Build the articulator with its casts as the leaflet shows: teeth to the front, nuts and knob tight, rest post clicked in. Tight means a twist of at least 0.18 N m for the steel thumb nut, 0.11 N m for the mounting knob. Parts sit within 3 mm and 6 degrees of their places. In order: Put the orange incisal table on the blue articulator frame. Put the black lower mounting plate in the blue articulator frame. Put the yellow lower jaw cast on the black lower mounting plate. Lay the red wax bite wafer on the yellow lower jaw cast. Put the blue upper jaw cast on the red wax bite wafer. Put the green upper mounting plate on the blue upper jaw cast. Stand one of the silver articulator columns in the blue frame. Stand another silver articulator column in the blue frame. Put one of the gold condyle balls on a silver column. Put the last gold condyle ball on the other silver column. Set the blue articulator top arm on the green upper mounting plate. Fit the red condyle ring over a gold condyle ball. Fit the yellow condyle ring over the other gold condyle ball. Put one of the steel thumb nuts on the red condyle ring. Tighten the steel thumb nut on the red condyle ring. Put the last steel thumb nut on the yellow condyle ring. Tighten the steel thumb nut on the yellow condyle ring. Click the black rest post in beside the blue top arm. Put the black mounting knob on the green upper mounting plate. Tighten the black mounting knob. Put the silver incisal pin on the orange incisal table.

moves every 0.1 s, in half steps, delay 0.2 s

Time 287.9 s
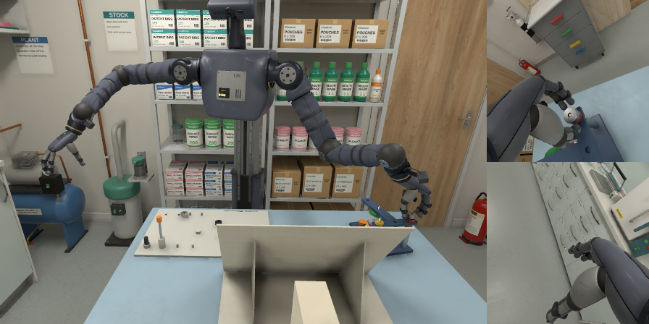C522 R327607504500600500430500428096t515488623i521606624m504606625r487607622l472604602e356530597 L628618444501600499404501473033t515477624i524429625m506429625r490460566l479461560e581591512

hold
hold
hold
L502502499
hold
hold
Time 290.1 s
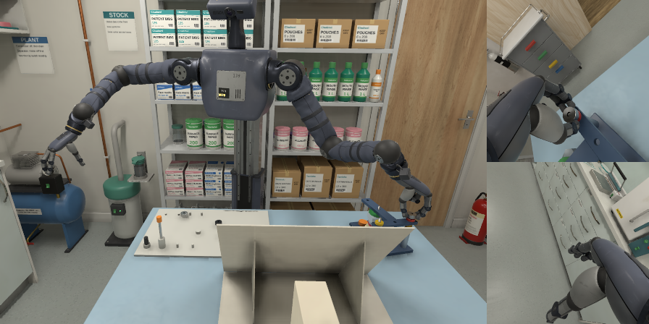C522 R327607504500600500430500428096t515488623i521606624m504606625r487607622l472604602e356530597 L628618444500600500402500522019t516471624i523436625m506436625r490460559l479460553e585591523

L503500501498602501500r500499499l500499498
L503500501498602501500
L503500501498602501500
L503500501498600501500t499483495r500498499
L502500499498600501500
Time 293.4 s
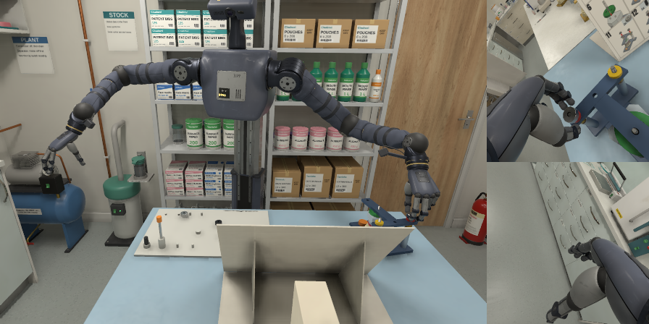C522 R327607504500600500430500428096t515488623i521606624m504606625r487607622l472604602e356530597 L628618444500600500509500600033t515477625i524430625m506429625r490458559l478460553e606574543

L500502500500390500500r500500502l500501502
L500500500502390499500l500500502
L499502498502390499500r500500501l500500502
L499502498503388501500
L497502499503406501500t500499500
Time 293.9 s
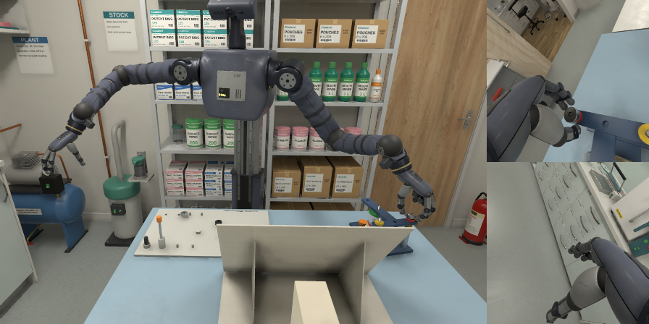C522 R327607504500600500430500428096t515488623i521606624m504606625r487607622l472604602e356530597 L628618444499600499417500555033t515478625i524429626m506429625r490459565l478461558e591588535

L497500499504434500500
L498502501504462500500
L499500503503484501500
hold
hold
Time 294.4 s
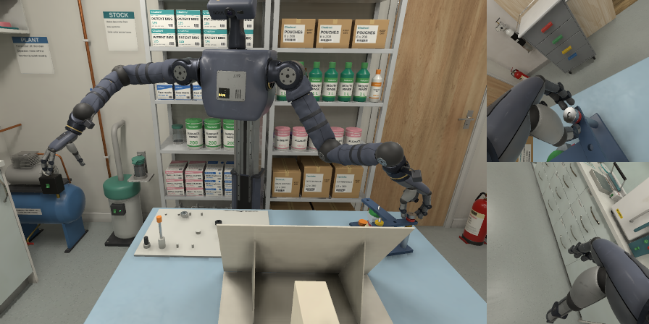C522 R327607504500600500430500428096t515488623i521606624m504606625r487607622l472604602e356530597 L628618444500600499401500488033t515477625i524429626m506429625r490459566l478461560e581592516

hold
hold
hold
L502504499
hold
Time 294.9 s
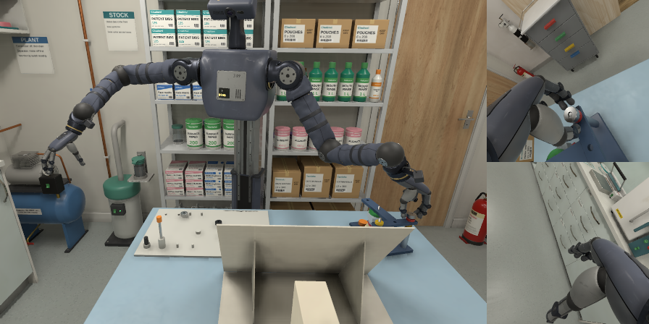C522 R327607504500600500430500428096t515488623i521606624m504606625r487607622l472604602e356530597 L628618444500600500401500485033t515477625i524429626m506429625r490459566l478461560e581592515

hold
Lt500498500i500502500m500501500
Lt500490500i500511500m500509500
L500500500499502498500t500493500i500508500m500507500
Lt501491498i499505499m500504499l501500499
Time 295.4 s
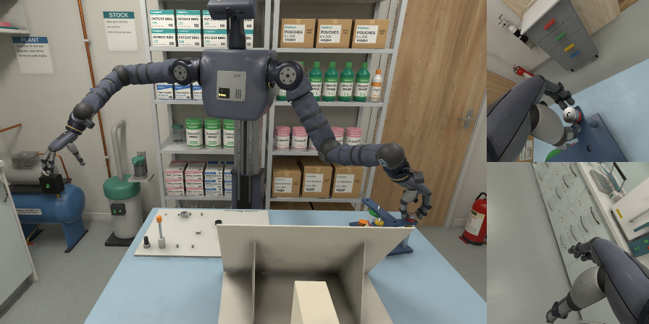C522 R327607504500600500430500428096t515488623i521606624m504606625r487607622l472604602e356530597 L628618444500600500401500485032t515476625i524429626m506430625r490459566l478461560e581592515

L501500502500502500500t502482494i498508497m500506497r500500497l501500497
Lt503473490i498512495m499511495
L501498502502502499500i498513495r500500497l501500497
L501498502502504499500t503474490i498514495m499512495r500500497l501499498
L503498501500506500500t503474490l501500498
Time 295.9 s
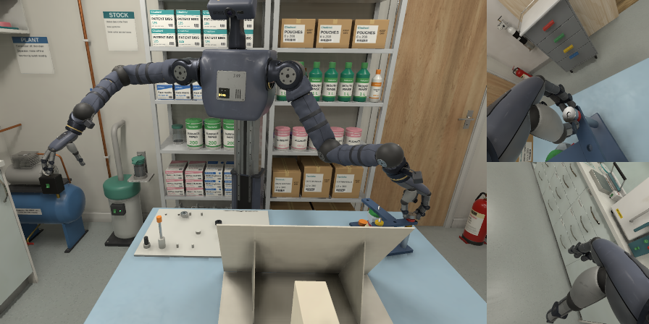C522 R327607504500600500430500428096t515488623i521606624m504606625r487607622l472604602e356530597 L628619444500600500401500486019t515470624i524436625m506436625r490460563l479461557e581592516

L501498502498516501500r500500497l500500498e513498518
L501498502500528500500m500510496l500500498
L503498501500546500500m501511496r500499497l500500498
L503498501500562500500
L503498501499570498500t501474490l500499499
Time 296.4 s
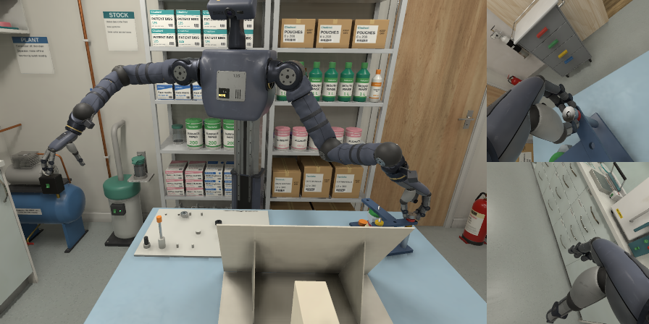C522 R327607504500600500430500428096t515488623i521606624m504606625r487607622l472604602e356530597 L628619444500600500400500499018t516469624i525436625m505437625r490460559l479461554e584592519

L503498501497570499500t500474490r499499498l500499499
L502498499498560501500
L502498499500548500500e528480539
L502498499500528500500r500499499l500499499
hold
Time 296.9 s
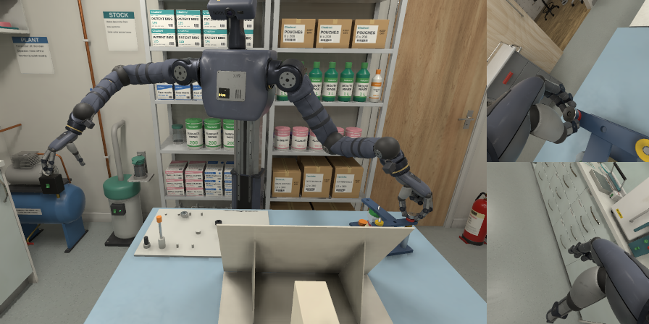C522 R327607504500600500430500428096t515488623i521606624m504606625r487607622l472604602e356530597 L628619444500600500415500553018t517469624i525437625m506437625r490458556l479460552e590589534

hold
L502498499498516501500
L502498499498534501500
L502498499500558500500
L502498499500576500500
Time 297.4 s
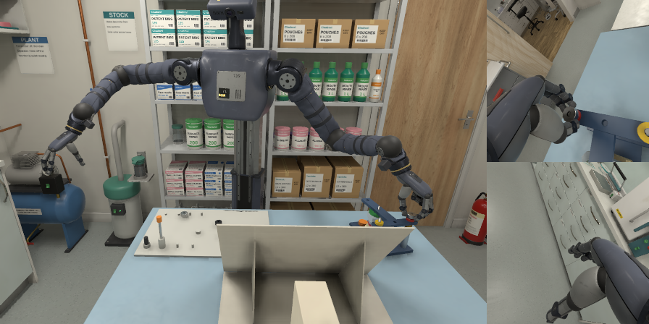C522 R327607504500600500430500428096t515488623i521606624m504606625r487607622l472604602e356530597 L628619444500600500425500566018t516470624i525437625m506437625r490457556l478459551e593587538

L502498499500584500500
L502498499497580499500
L502496499497552499500t498474490i497513496
hold
hold
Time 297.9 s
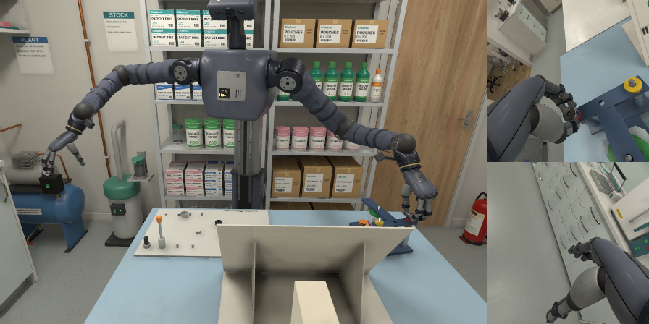C522 R327607504500600500430500428096t515488623i521606624m504606625r487607622l472604602e356530597 L628619444501600500480500598018t517470624i525437625m506437625r490457556l478459551e604577544

hold
L499498498498516501500
L499498498500536500500
L499498498500562500500
L499498498500578500500t496474490
